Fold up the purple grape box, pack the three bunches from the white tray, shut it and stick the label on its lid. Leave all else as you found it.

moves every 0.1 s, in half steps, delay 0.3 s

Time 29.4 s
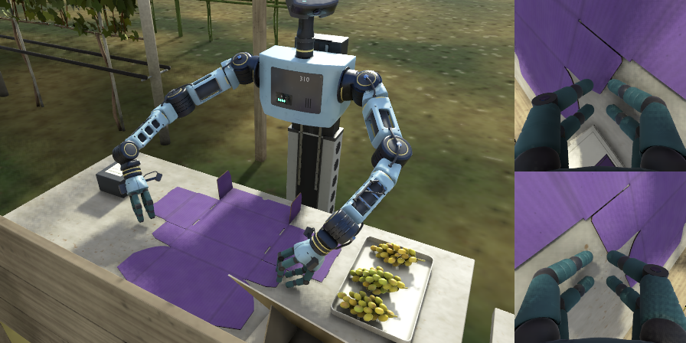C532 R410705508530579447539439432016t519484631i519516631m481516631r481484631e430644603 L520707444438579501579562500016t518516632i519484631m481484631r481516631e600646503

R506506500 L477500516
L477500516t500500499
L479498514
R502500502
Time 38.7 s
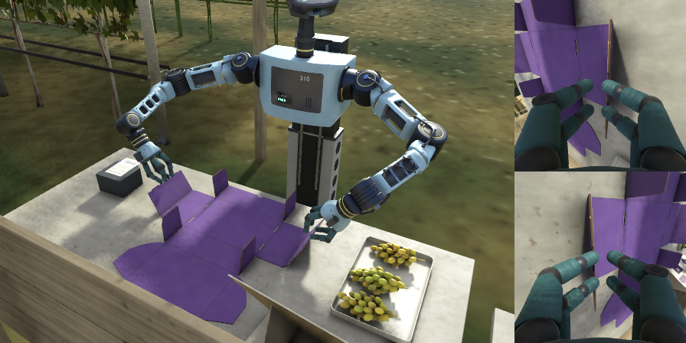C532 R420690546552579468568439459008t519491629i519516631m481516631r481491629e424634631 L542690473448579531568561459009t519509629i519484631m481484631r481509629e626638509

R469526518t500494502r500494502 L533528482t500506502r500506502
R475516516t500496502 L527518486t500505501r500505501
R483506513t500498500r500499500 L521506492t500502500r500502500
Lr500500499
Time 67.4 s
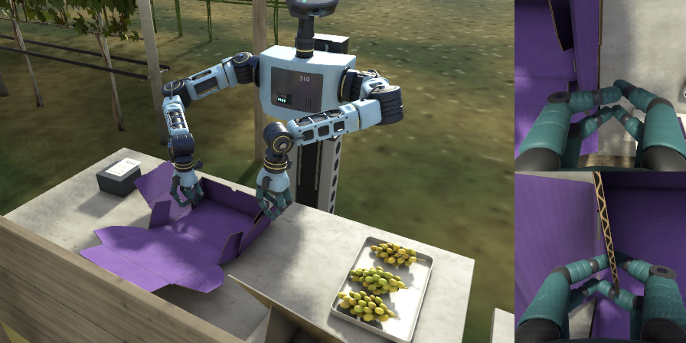C532 R440705527497600494585499447000t517506623i519519629m481502623r481492626e427637605 L508670471490599495584505446000t518523631i519513611m481510625r481523630e585605499

R498502500 L441528508m500502500
Li500498503m500502500
R502502498500502500500 Li500494507m500502500
Li500489511m500500501
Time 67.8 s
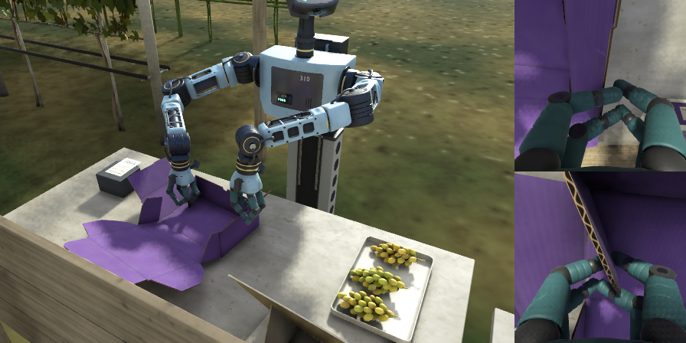C532 R437705529496600494585500447000t517506623i519519629m481502623r481492626e427637607 L490674471491599486585501447000t518523631i519515609m481520620r481528631e567609503

L496514504
hold
Li500488511
hold
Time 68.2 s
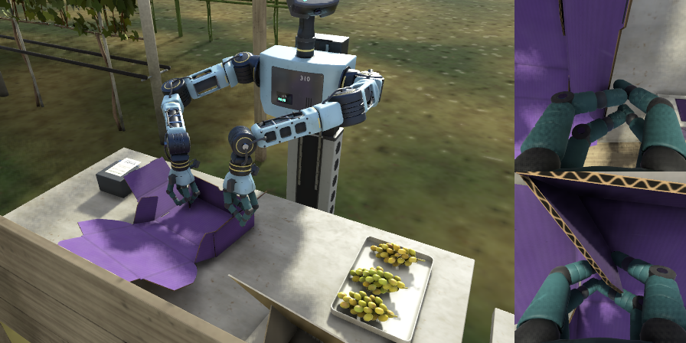C532 R437705529497600494585500447000t517506623i519519629m481502623r481492626e427637607 L487675471490598485584500446000t518523631i519518606m481524618r481532632e564609505

L500502504i500498503r500495499
R504500500 L506478500i500500501r500499500
R506498502500500500500 L514450499500508498500t500502500i500498501m500498501r500502500
L528424504500526496500t500505500i500497501m500496501r500504500
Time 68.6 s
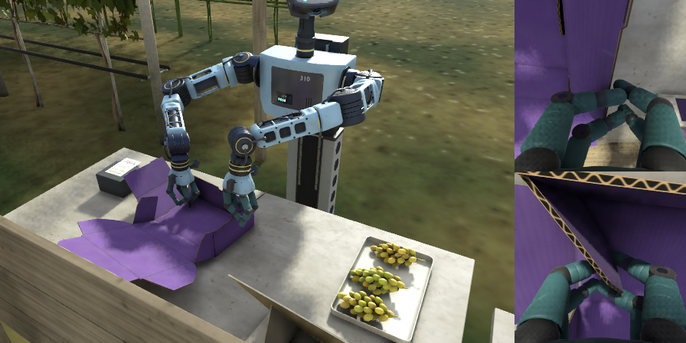C532 R437705529497600494585500447000t516506623i519519629m481502623r481492626e427637607 L487675471490598485584500446000t518523631i519517606m481524618r481531632e563609505

L532418525503548492500t500509500i500483510m500484506r500508500e532456496
L526428554503570490500i500472518m500468510r500503500
L512450585503588486500t500501500i500469518m500464511r500498500
L493472614503600484500t500497500i500472514m500465507r500493499
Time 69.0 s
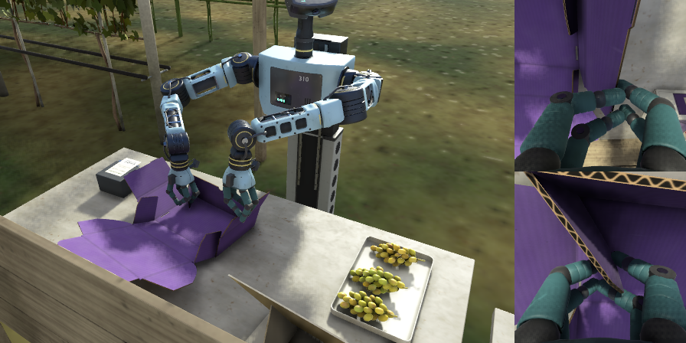C532 R437705530498600494585499447000t516506623i519519629m481502623r481492626e426637607 L488669471491598485582499442000t518525631i519516607m481522619r481534632e566606504

L480494631501606484500i500480508m500476504r500491500e481492509
L473508640503608484500i500487505m500485502r500493500e469498514
L472524636503608486500m500492501r500496500e461508515
L472546628505608486500i500496501m500496500e451522516
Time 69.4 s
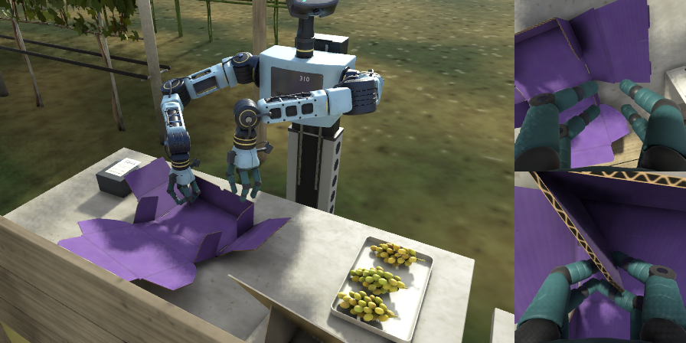C532 R438704530498600494585499447000t516506623i519519629m481502623r481492626e426636607 L491659482492599490548495412027t518530631i519486626m481488630r481535632e570600504

L473566616507604488500e447536516
L474582604507598490500i500498500e442544518
L476590584507582492500
L481596559504554496500
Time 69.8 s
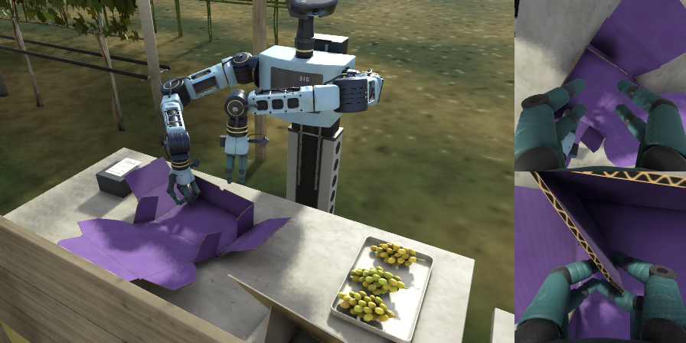C532 R438704530498600494585499447000t516506623i519519629m481502623r481492626e426637607 L486662505496600495487494401038t518528631i519474631m481473632r481529631e565601506

L487586535502528498500
L495556516
hold
hold
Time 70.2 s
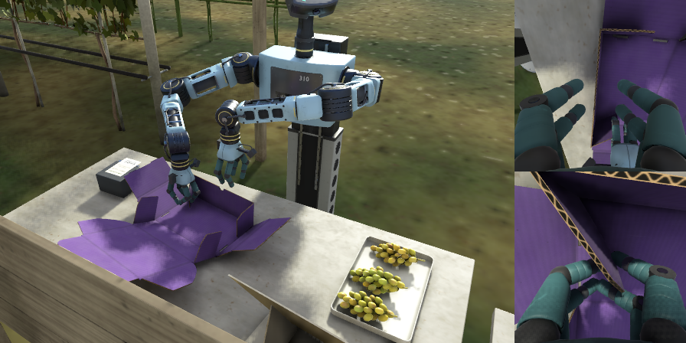C532 R438704530498600494585499447000t516506623i519519629m481502623r481492626e426636607 L481676520500600499442500419040t518528631i519472631m481472631r481528631e556608509

hold
R502502500
hold
hold
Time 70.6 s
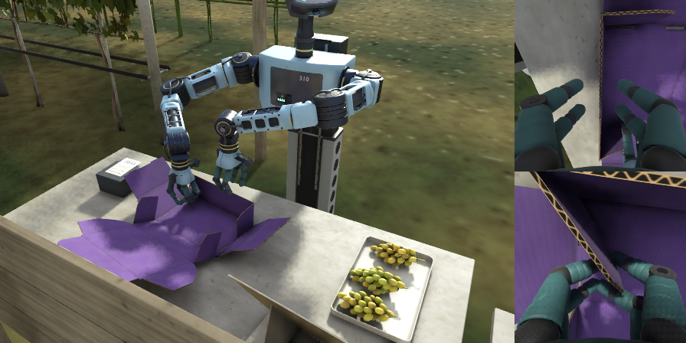C532 R438704530498600494585499447000t516506623i519519629m481502623r481492626e426636607 L480683522500600500438500422040t518528631i519472631m481472631r481528631e554612510

L504500500
L506500498
hold
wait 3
L502520500t500494500i500505500m500505500r500494500
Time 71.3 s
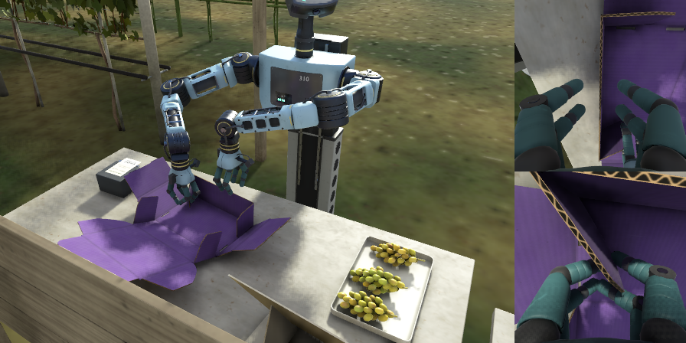C532 R438704530498600494585499447000t516506623i519519629m481502623r481492626e426636607 L481684522500600500438500421040t518528631i519472631m481472631r481528631e555612509

L502540500
L504558500t500494500i500505500m500505500r500494500
L504562500t500494500i500505500m500505500r500494500e490528505
L504554502t500494500i500505500m500505500r500494500
L502540502t500494500i500505500m500505500r500494500
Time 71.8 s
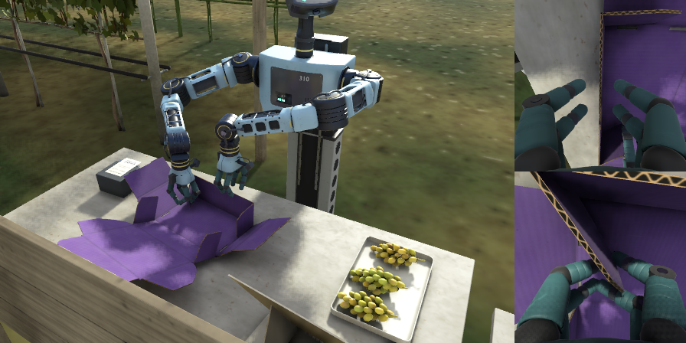C532 R438704530498600494585499447000t516506623i519519629m481502623r481492626e426636607 L481687522500600500438500421031t518523631i519476631m481476631r481524631e554614509

L502522500t500494500i500505500m500505500r500494500
L502510500t500494500i500505500m500505500r500494500
Lt500494500i500505500m500505500r500494500
Lt500494500i500505500m500505500r500494500
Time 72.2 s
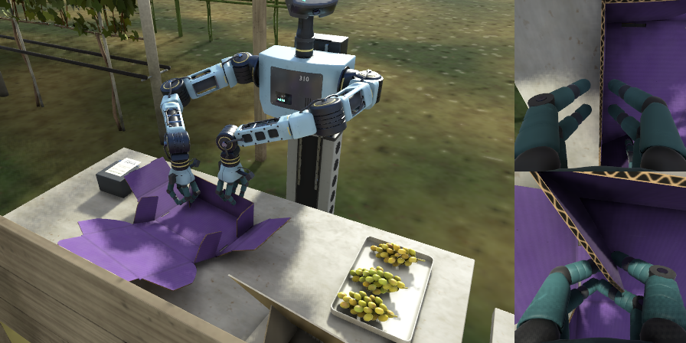C532 R438704530498600494585499447000t516506623i519519629m481502623r481492626e426636607 L481696522500600500438500422020t518517631i519481631m481481631r481518631e553618510

Lt500494500i500505500m500505500r500494500
Lt500500499i500505500m500505500r500494500
Li500505500m500505500r500494500
Li500505500m500505500r500499499
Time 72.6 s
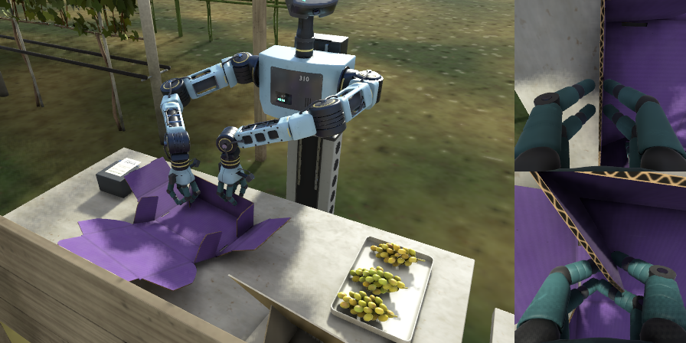C532 R438704530498600494585499447000t516506623i519519629m481502623r481492626e426636607 L481697522500600500438500422007t518510632i519487631m481487631r481511631e553619510

Li500505500m500505500
L504500500i500501499m500502499r500495498
R508502499 L508500501t500489495i500516491m500517491r500479490
R516500497500498502500 L516500501500498500500t500479488i500530479m500531478r500465477
R531500494500496502500 L532498502500496500500t500474483i500537469m500538468r500458465
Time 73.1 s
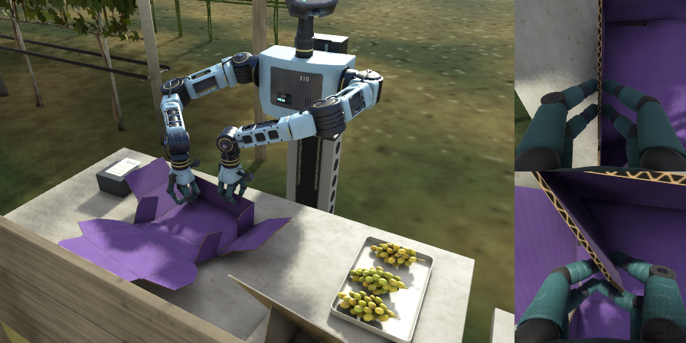C532 R438704530498600494585499447000t516506623i519519629m481502623r481492626e426636607 L481697522500600500438500421001t518510631i519493631m481493632r481509632e553619510

R543500489498494502500 L546498503500494500500
R557500486498490502500 L560498505500490500500t500476485r500459466
R567502485500488502500 L568498505500488500500i500536470
R571502483500488502500 L574498506502488500500
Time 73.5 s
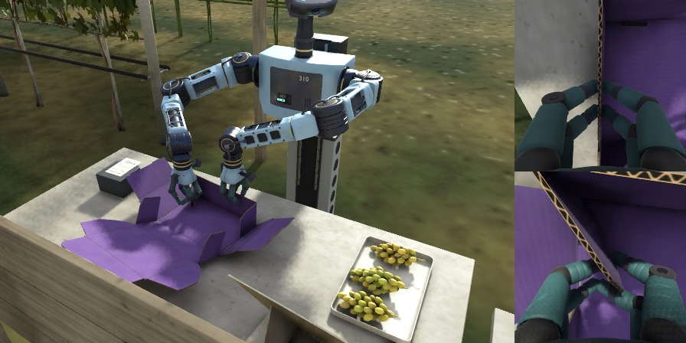C532 R440704529498600495586499448000t516506623i519519629m481502623r481492626e427637607 L483697522500600500439500421000t518507629i519494630m481494630r481507631e555618509

R573502484500488500500 L574498504502488498500e554480476
R567502483500488500500e515506465 L568498503500488498500e548482480
R559502486500490500500 L560496505500490498500
R547500490500492502500 L546496503
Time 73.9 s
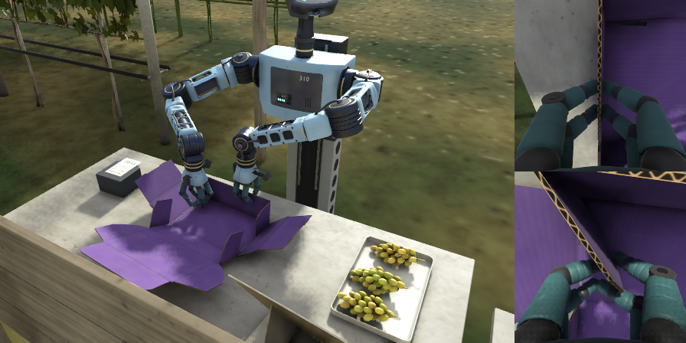C532 R451704527498600494589499454000t516506623i519519629m481502623r481492626e428638603 L494697522499600500445499417000t518507629i519494630m481494630r481507631e563616504

R535500493 L532498502500496498500
L518502501
R510502497 L508506503500498500500
hold
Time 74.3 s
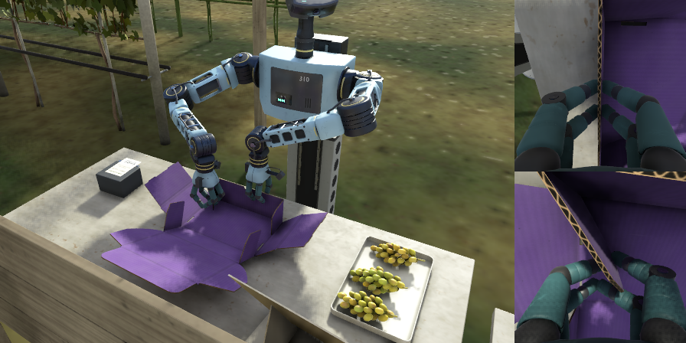C532 R460704525498600494591499459000t517506623i519519629m481502623r481492626e430639598 L504697523500600500449500414000t518507629i519494630m481494630r481507631e571613501

hold
hold
R500500498t501512491i500483495m500493497r500511494 L502506500
R496498500t500504497i500494498m500499499r500503498
